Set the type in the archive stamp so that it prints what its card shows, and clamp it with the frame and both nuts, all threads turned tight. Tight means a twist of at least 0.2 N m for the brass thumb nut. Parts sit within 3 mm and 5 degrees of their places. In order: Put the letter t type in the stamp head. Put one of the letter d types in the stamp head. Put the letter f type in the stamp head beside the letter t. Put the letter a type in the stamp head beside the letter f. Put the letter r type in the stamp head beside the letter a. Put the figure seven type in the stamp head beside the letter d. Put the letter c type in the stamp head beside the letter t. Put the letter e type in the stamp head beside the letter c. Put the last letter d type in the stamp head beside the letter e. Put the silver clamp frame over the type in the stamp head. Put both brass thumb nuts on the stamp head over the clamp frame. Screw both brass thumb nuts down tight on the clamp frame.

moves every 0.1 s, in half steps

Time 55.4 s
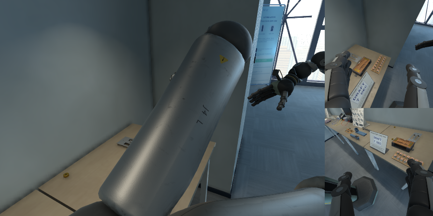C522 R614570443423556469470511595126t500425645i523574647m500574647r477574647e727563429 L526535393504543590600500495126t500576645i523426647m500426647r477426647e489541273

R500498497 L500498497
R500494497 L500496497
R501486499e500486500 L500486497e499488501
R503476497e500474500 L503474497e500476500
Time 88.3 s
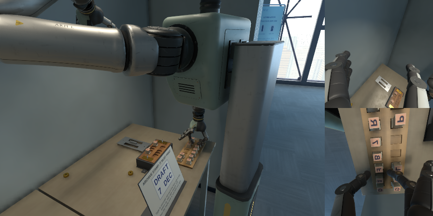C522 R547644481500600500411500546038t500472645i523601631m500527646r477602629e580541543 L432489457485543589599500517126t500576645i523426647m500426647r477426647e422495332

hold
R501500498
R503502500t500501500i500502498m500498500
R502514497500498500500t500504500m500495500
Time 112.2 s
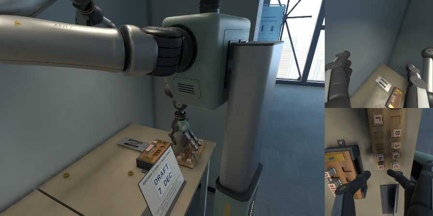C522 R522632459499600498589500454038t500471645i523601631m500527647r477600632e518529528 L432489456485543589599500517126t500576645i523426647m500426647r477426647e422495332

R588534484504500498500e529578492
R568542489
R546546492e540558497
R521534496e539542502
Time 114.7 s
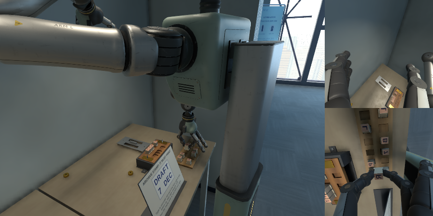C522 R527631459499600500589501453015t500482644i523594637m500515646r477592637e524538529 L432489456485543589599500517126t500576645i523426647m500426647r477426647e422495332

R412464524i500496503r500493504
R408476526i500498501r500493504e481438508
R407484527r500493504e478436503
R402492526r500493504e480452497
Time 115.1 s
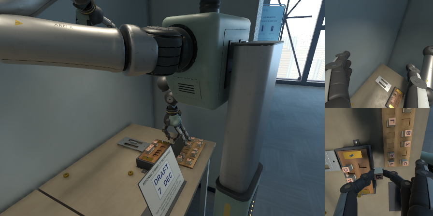C522 R510626464500600500589500453015t500482644i523588640m500515646r477585641e519524530 L432489457485543589599500517126t500576645i523426647m500426647r477426647e422495332

R406498524i500497502r500493503e486476495
R412504524500500503500e488488493
R424508520
R451512515
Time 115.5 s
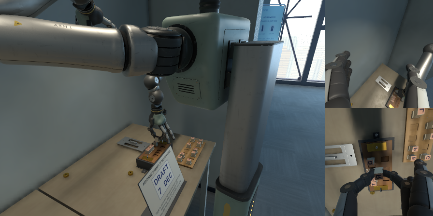C522 R488626470499600500589501454015t500482644i523586642m500515646r477577645e516521528 L432489456485543589599500517126t500576645i523426647m500426647r477426647e422495332

R473512509i500501499
R489512504
R497508500i500500499
Ri500498501
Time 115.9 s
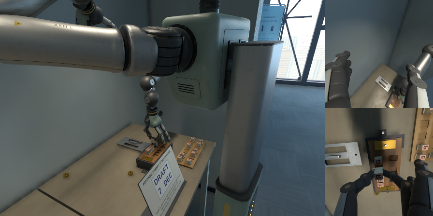C522 R483629471499600500589501454015t500482644i523586642m500515646r477577645e515522527 L432489457485543589599500517126t500576645i523426647m500426647r477426647e422495332

R503502500i500496502
R504500501i500495503
hold
hold
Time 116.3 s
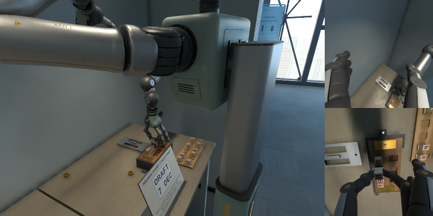C522 R483629471499600500589501454015t500482644i523581644m500515646r477577645e515522527 L432489456485543589599500517126t500576645i523426647m500426647r477426647e422495332

hold
R503508502496500502500
R505516504494500505500
R506522502495500504500
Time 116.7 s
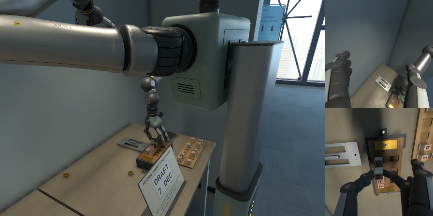C522 R483631472497600498589501454015t500482644i523580645m500515646r477577645e517524529 L432489456485543589599500517126t500576645i523426647m500426647r477426647e422495332

R504522501
R503518500
R501514498
R501510498499500502500
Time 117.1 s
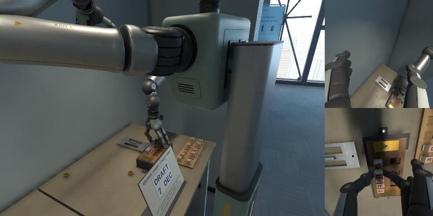C522 R484635472497600497589501454015t500482644i523580645m500515646r477577645e518527528 L432489456485543589599500517126t500576645i523426647m500426647r477426647e422495332

R501508498
R503506500
R503504500
R503506500
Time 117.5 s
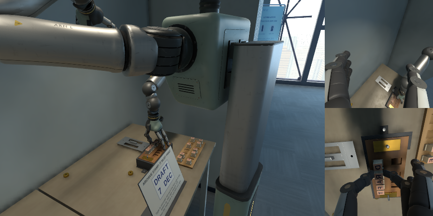C522 R484637471497600497589501454015t500482644i523580645m500515646r477577645e519528528 L432489457485543589599500517126t500576645i523426647m500426647r477426647e422495332

R503506500
R503504500
hold
hold
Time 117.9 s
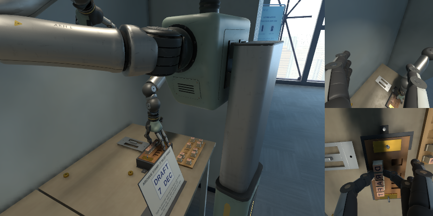C522 R484638471497600497589501454015t500482644i523580645m500515646r477577645e519528528 L432489456485543589599500517126t500576645i523426647m500426647r477426647e422495332

hold
R503500500t500505499m500493498
Rt500501500m500499500
Rt500499500m500501500
hold
Rt500499500m500501500
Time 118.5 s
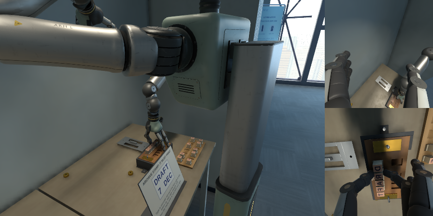C522 R484638471497600497589502454019t500481645i523580645m500517646r477577645e519529528 L432489456485543589599500517126t500576645i523426647m500426647r477426647e422495332

Rt500499500i500501499m500501500r500502499
R503498500t500495500i500503499m500506500r500503499
R503494500t500489500i500512493m500509500r500514493
R502476501t500491500i500512492m500508500r500517491
R507460500t500495500i500509494m500505500r500516490
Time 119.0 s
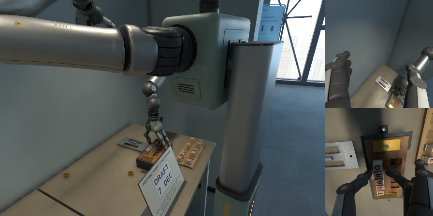C522 R484636471497600497589502454034t500473645i523589640m500524646r477590639e519527529 L432489456485543589599500517126t500576645i523426647m500426647r477426647e422495332

R535456497501500498500i500510492r500510492
R568464494i500510492
R590480490501500498500m500501500r500504497e521490519
R600492490r500508493
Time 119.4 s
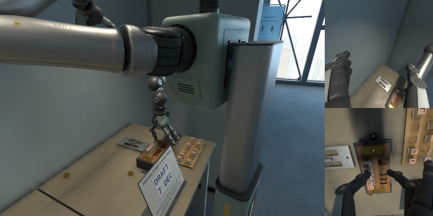C522 R496629470497600497589501454037t500471645i523600631m500527646r477596635e522524532 L432489456485543589599500517126t500576645i523426647m500426647r477426647e422495332

R606500490501500498500i500502498
R606506490502500497500r500504496
R601512489
R601518489501500498500r500501499
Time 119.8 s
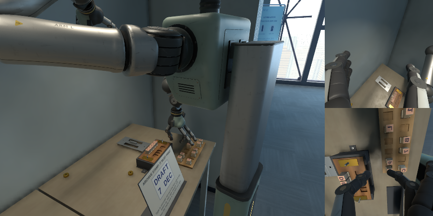C522 R518630468499600499589501454038t500471645i523602629m500527646r477600631e528528535 L432489457485543589599500517126t500576645i523426647m500426647r477426647e422495332

R601526489501500498500r500502498
R591534489501500498500e552562501
R569544492r500503497e566568502
R546548495501500498500r500504496e573564503
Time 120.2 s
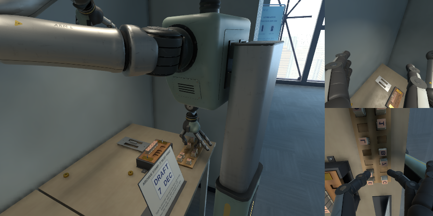C522 R536638465500600500589500454038t500471645i523602629m500527646r477600632e539541536 L432489456485543589599500517126t500576645i523426647m500426647r477426647e422495332

R524536498e553540500
R508520499r500503498
hold
R500502500
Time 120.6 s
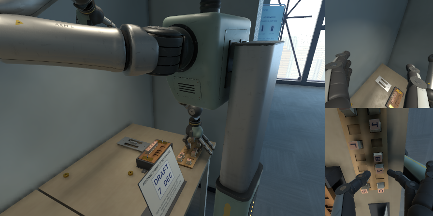C522 R539643465500600500589500454038t500471645i523602629m500527646r477601631e546546536 L432489457485543589599500517126t500576645i523426647m500426647r477426647e422495332

hold
hold
hold
R501514498t500503500m500497500
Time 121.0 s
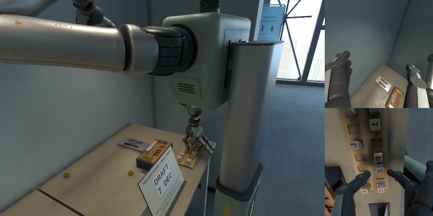C522 R539644465500600500589500454038t500471645i523602629m500527646r477602629e546546536 L432489457485543589599500517126t500576645i523426647m500426647r477426647e422495332

R501528498t500507500m500493500
R504528498t500510500m500490500
R503518500t500505500m500496500e524516498
R501510498t500504499i500499501m500494498r500499501e527516501
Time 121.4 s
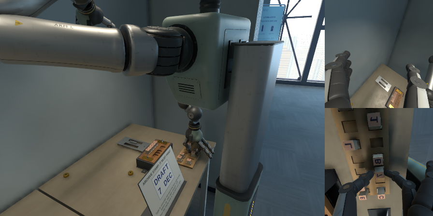C522 R539649465500600500589500454023t500479645i523602629m500519646r477602629e549550535 L432489457485543589599500517126t500576645i523426647m500426647r477426647e422495332

Rt500501500i500501500m500499500r500501500e522510501
Rt500504500m500496500
Rm500497501
R500488500t500501500m500499500
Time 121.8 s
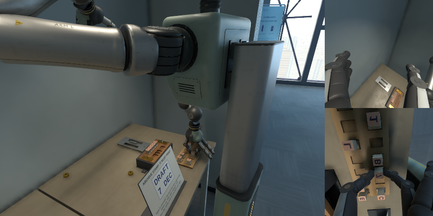C522 R539649465500600500589500454018t500481645i523603629m500517647r477602630e552551535 L432489457485543589599500517126t500576645i523426647m500426647r477426647e422495332

R500470500t500504499i500497502m500493498r500499501
R498446499t500507497i500494505m500487495r500496503
R492428501t500510496i500494505m500485493r500493506e448462503
R465426506i500494505m500486494r500494505e425444503
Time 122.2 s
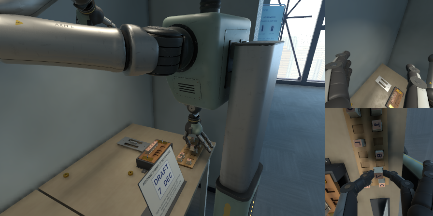C522 R537637465500600500589500454015t500482644i523597633m500515646r477597634e546546536 L432489457485543589599500517126t500576645i523426647m500426647r477426647e422495332

R437434510t500511496i500494505m500485494r500494505e416428499
R417450510i500493505r500493505e416418494
R406466512i500493504e436428494
R406482512i500493504e460454493
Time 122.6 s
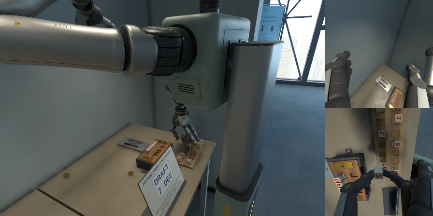C522 R518627468500600500589500454015t500483644i523589639m500515646r477590639e530531535 L431489457485543589599500517126t500576645i523426647m500426647r477426647e422495332

R405488513500500503500i500493504r500497502e470466493
R413496512500498503500i500493504r500497502
R424504510i500493504
R445508506
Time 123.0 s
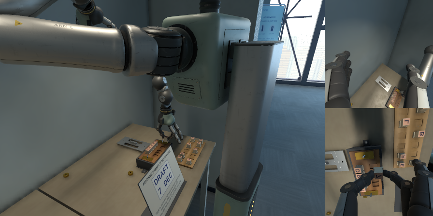C522 R502627470500600500589500454015t500483644i523582643m500515646r477587641e524526533 L432489457485543589599500517126t500576645i523426647m500426647r477426647e422495332

R466510505i500496502
R486510502
R497508500
hold
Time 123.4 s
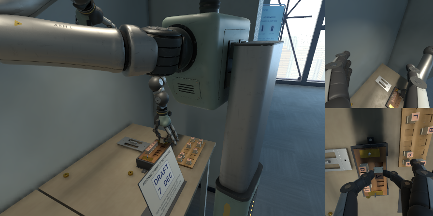C522 R496629470499600500589501454015t500483644i523578645m500515646r477587641e522527532 L432489456485543589599500517126t500576645i523426647m500426647r477426647e422495332

hold
hold
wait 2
R504506501497502500500
R504514501494504501500
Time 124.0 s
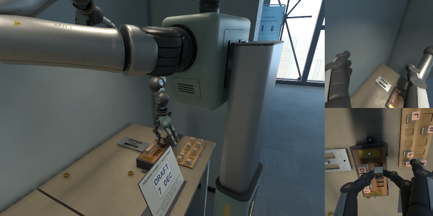C522 R497630471499600499589500453015t500483644i523578645m500515646r477587641e523528532 L432489456485543589599500517126t500576645i523426647m500426647r477426647e422495332

R503520502496504502500
R503522502
R503520500
R502516497
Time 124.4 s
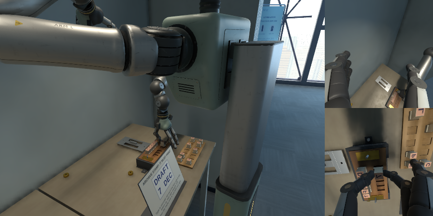C522 R497635471499600498588500452015t500483644i523578645m500515646r477587641e525531532 L432489457485543589599500517126t500576645i523426647m500426647r477426647e422495332

R501510498
R500506500
R501504498
R501504498
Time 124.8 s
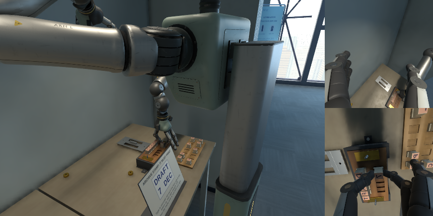C522 R496637470499600498588500452015t500483644i523578645m500515646r477587641e525532532 L432489456485543589599500517126t500576645i523426647m500426647r477426647e422495332

R503506500
R503508500
hold
hold
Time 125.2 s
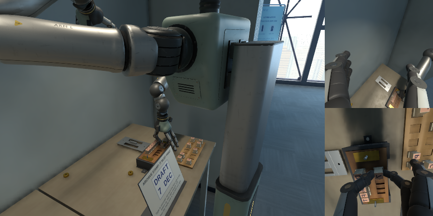C522 R496638470498600498588500452015t500483644i523578645m500515646r477587641e525533532 L432489457485543589599500517126t500576645i523426647m500426647r477426647e422495332

hold
Rt500505498m500492497
R503500500t500499500m500499500
Rm500501500
hold
Rt500499500m500501500
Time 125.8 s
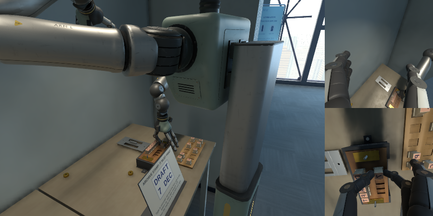C522 R496638470498600498588500452018t500481644i523578645m500517646r477587641e525533532 L432489456485543589599500517126t500576645i523426647m500426647r477426647e422495332

R502498501
Rt500495500i500502499m500505500r500501499
R502494501t500491500i500513493m500509500r500508494
R504478501i500516490r500509493
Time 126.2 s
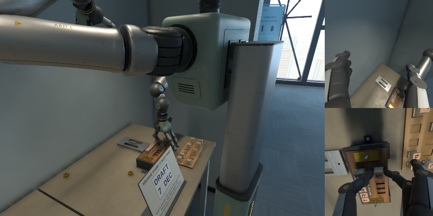C522 R496638470498600498588500452027t500477645i523582643m500521646r477588640e525533532 L432489456485543589599500517126t500576645i523426647m500426647r477426647e422495332

R507464498i500516489r500511492
R526458485i500512491m500503500r500509493
R553460470i500508494r500507495
R573478457501498498500i500505496e484502488
